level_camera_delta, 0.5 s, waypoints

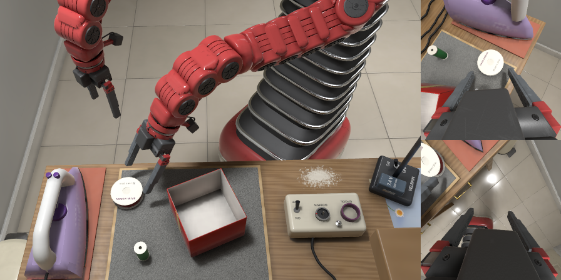R -273 759 654, 0 100 0, -72 0 69, 80. L -178 806 474, -44 85 -30, -56 0 83, 80. Camera 878, -1 82 58, 100 1 0

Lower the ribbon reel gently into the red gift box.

R500500500500500500500 L490537495500501501500
